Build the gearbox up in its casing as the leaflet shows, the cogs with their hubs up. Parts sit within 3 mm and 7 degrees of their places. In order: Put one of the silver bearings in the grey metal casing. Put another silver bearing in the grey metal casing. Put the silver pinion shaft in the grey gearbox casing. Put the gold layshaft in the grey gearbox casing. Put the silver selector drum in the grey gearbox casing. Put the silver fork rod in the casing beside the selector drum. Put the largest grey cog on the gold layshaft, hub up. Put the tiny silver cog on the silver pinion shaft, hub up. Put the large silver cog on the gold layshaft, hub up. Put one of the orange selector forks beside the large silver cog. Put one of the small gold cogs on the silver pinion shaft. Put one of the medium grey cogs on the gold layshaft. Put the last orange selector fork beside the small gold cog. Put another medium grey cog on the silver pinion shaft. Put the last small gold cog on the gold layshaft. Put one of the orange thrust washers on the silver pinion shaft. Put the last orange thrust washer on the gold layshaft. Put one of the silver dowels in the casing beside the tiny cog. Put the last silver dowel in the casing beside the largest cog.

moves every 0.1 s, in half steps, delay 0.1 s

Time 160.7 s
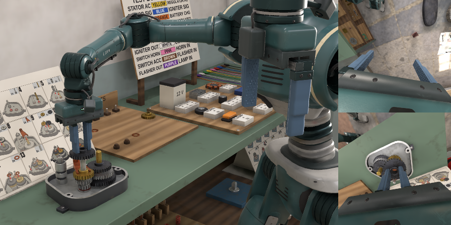C519 R450626536500600501424500435023e481562603 L542558407500600500534500406110e614516422

hold
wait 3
R500500500
R500504500
R500506500
R500504500
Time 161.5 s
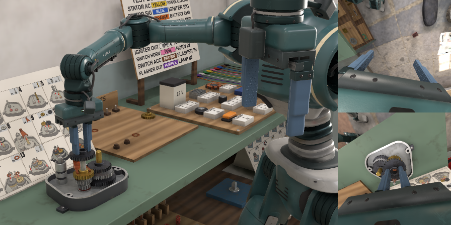C519 R450627536500600500424500435023e481562603 L542558407500600500534500406110e614516422

R500502500
R500502500
R500504500
hold
R500502500
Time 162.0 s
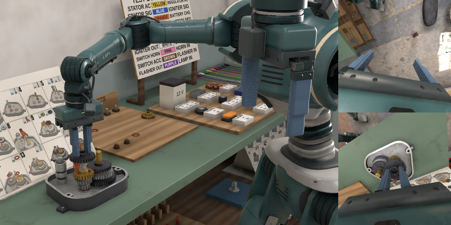C519 R450628536500600500424500435023e481563602 L542558407500600500534500406110e614516422

hold
hold
hold
R500508500
R500518500
R500526500
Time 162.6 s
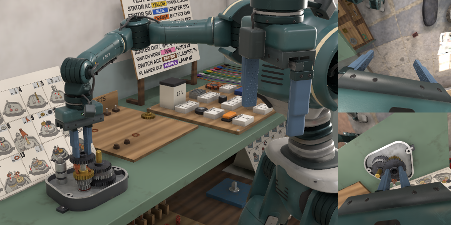C519 R450629536500600500424500435023e481563602 L542558407500600500534500406110e614516422

R500526500
R500522500
R500514500
hold
hold
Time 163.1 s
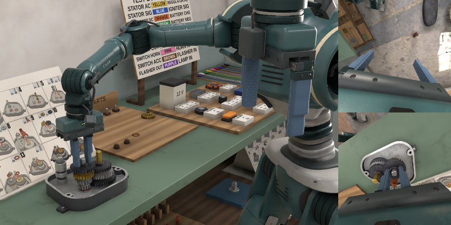C519 R450635536500600501424500435023e482566602 L542558407500600500534500406110e614516422

hold
R500500500498500501510
hold
R501500502500500500500
hold
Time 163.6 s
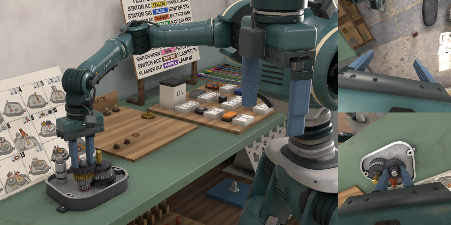C519 R450635536500600500424500434033e482566602 L542558407500600500534500406110e614516422

R500492500
R500474500
R502456510500502500500
R507444527500504500500
R512456551500508500500e508470553
R516484573500512500500
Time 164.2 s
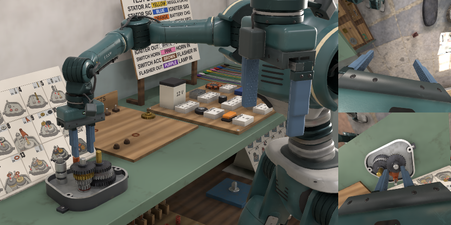C519 R451627538500600500423500436033e482562606 L542558406500600500534500406110e614516422

R521506591502516499506
R524514603502518499500
R525516606499518498500
R526518608499518498500
R526518608502518499500
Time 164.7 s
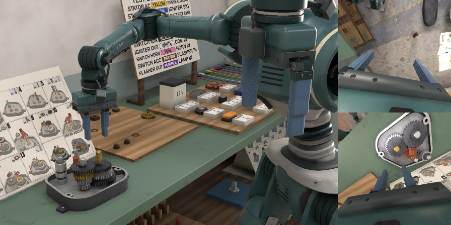C519 R457627563499600500415500447039e490561629 L542558407500600500534500406110e614516422

R525516606502518499500
R526516608502520499500
R526518608500518500500
R526518608500518500500e575494563
R524518609501518497500
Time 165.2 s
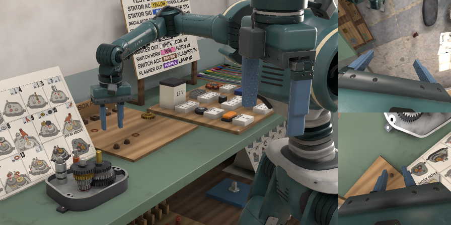C519 R464632592500600500407500463039e508562651 L542558407500600500534500406110e614516422

R522516605500518500500
R526518608502520499500
R526516608502520499500
R523516607500518500500
R524516609500518500500
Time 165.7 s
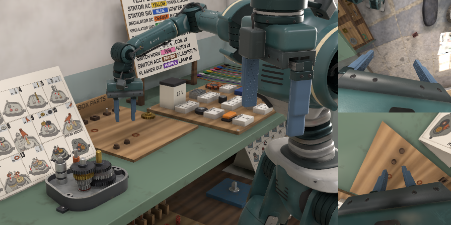C519 R471637622500600500402500480039e529561664 L542558407500600500534500406110e614516422

R527516610502518499500
R526518608502518499500e555496515
R523518607500518500500e548500511
R524516609500520500500e545500510
R526516608500520500500e536498505
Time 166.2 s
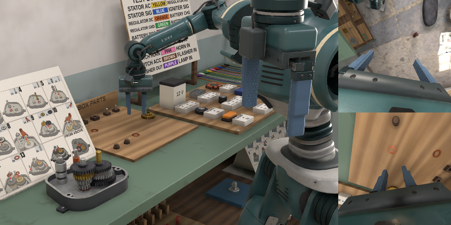C519 R478641651501600500400501497039e545559668 L542558407500600500534500406110e614516422

R524516604500518500500e526500505
R522516599502516499500
R517518581502514499500
R514526557500510500500
R507530534501506502500
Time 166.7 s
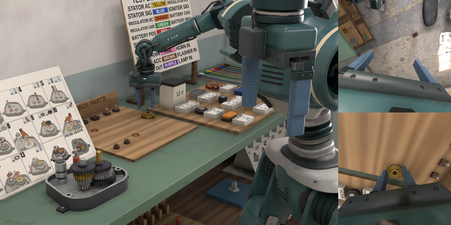C519 R484646678501600500401501514039e551559669 L542558407500600500534500406110e614516422

R503530514
R501524502
R500516500
R500508500
hold
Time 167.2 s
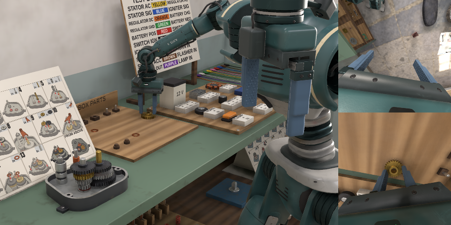C519 R485653682500600500401500516039e548559669 L542558407500600500534500406110e614516422

hold
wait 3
R501504497
R502506495
hold
hold
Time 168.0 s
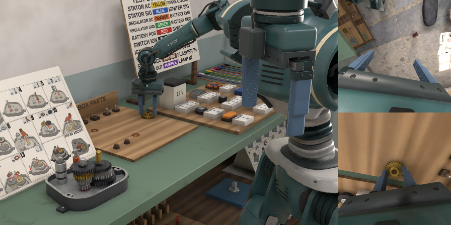C519 R486654682500600500401500516039e548559669 L542558407500600500534500406110e614516422

R500500500500500500461
hold
hold
hold
hold
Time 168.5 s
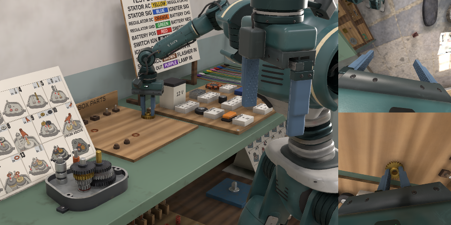C519 R486654681500600500401500516023e548559669 L542558407500600500534500406110e614516422

hold
R500498500
R499484498
R499470492
R496468474
R492472454e510502503
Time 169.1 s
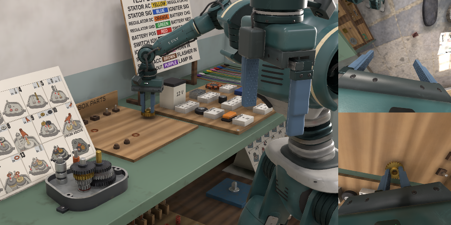C519 R485650680500600501401500516023e550559669 L542558407500600500534500406110e614516422

R487478430e503504501
R482480412e493504499
R480480400
R481480398
R483480397
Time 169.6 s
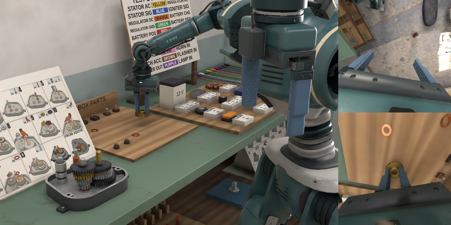C519 R481644658500600501401500516023e549559669 L542558407500600500534500406110e614516422

R480478396
R481480398
R480480396
R481480398
R481480398
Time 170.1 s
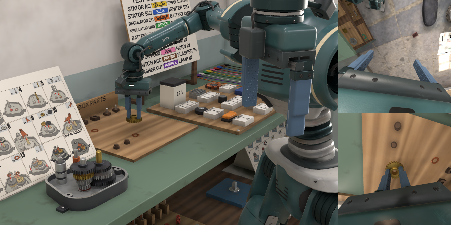C519 R476638630500600501401500516023e538560667 L542558407500600500534500406110e614516422

R481480398
R479480399
R480480396
R481480398e425500457
R481480398e424496449
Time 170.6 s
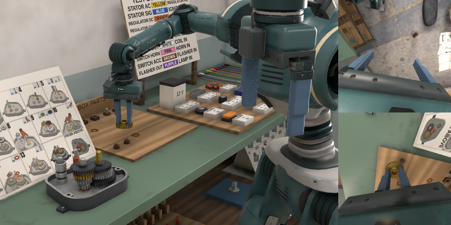C519 R470633602500600501401500516023e519562659 L542558407500600500534500406110e614516422

R479480399e425496442
R479480399e430500437
R479480399e435498433
R481482398e436494425
R481480398
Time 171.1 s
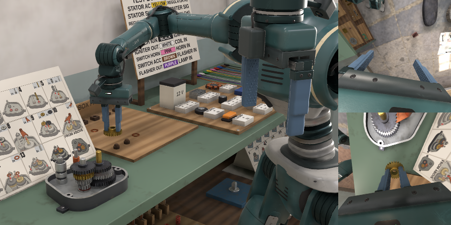C519 R464628575500600501401500516023e499561642 L542558407500600500534500406110e614516422

R479480399
R481480404
R486488422
R490494442
R492504464
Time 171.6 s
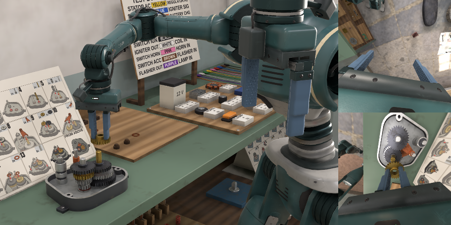C519 R460624550500600501401500516023e486560621 L542558406500600500534500406110e614516422

R495512483
R498514494
R499510498
R500506500
hold
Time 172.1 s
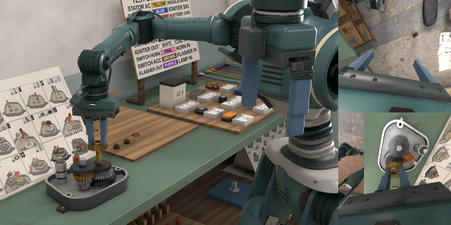C519 R459626547500600501401500516023e484561616 L542558407500600500534500406110e614516422

hold
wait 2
R502500499500502500500
R501502497500506500500
R501504497500510500500
R501504497498510501500
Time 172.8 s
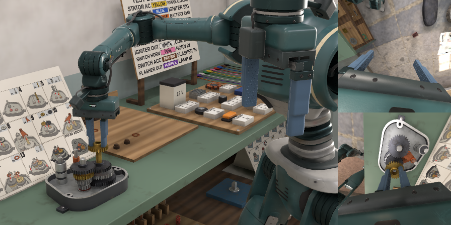C519 R459627547500600501402500519023e484562616 L542558407500600500534500406110e614516422

R501504497498508501500
R500502500
R500502500
R500504500
R500504500
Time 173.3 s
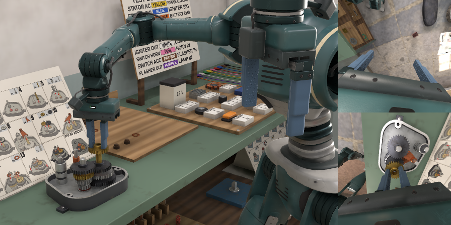C519 R459628546500600500403500524023e484562616 L542558407500600500534500406110e614516422

R500504500
hold
hold
hold
R500508500
R500518500
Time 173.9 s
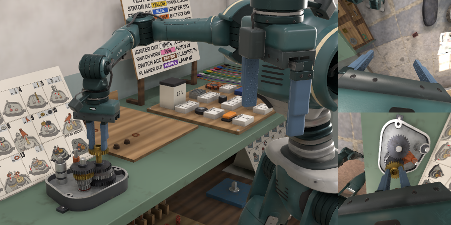C519 R459629546500600500403500524023e484563616 L542558407500600500534500406110e614516422

R500526500
R500528500
R500524500
R500514500
R500506500
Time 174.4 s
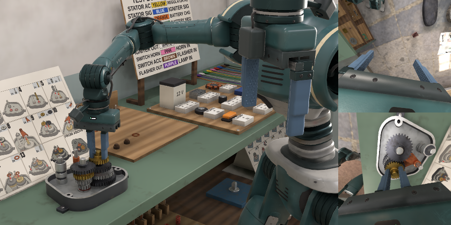C519 R459636546500600500403500524023e484566615 L542558407500600500534500406110e614516422

hold
hold
hold
R500500500500500500510
hold
hold
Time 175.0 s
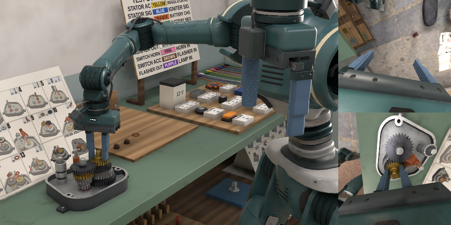C519 R459636546499600500403499524031e484566615 L542558407500600500534500406110e614516422

hold
R500490500
R500474500
R502466510
R506470526
R510484546
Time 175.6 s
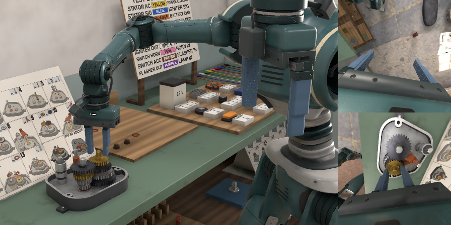C519 R459632547499600500403499524033e485564616 L542558406500600500534500406110e614516422

R512502568502498499500e523488558
R515516587502498499508
R518520598500498500500
R519520607500496500500
R520522608
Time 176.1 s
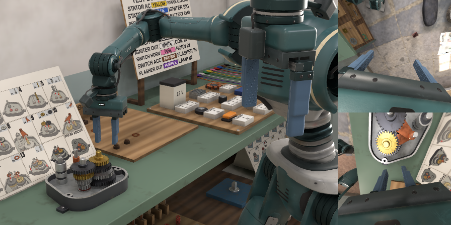C519 R462632563499600501403499523038e492563633 L542558406500600501534500406110e614517422

R521522608499498498500
R521522606499498498500
R520522608502498499500e572494562
R521522606502498499500
R520522604500496500500
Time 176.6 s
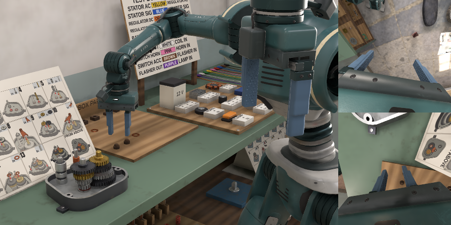C519 R469638596500600500402500520041e511563654 L542558407500600500534500406110e614516422

R521522606
R521522608502498499500
R520522604502498499500
R518520594
R514518574500498500500
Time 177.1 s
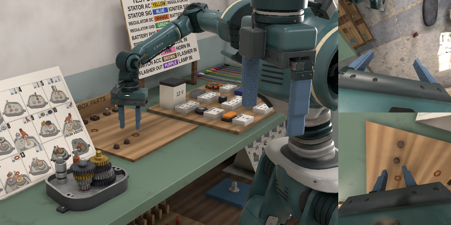C519 R474644624501600500401500517041e530561664 L542558407500600500534500406110e614516422

R509520550
R505522528
R503520514
R500514504
R500508500
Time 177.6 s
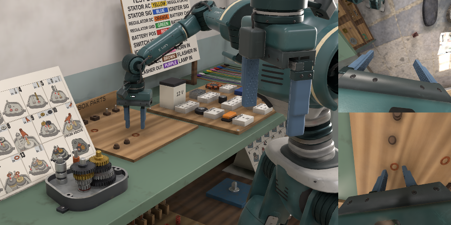C519 R477650637501600500401501516041e536560666 L542558407500600500534500406110e614516422

hold
hold
hold
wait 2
R499510498
R499520498
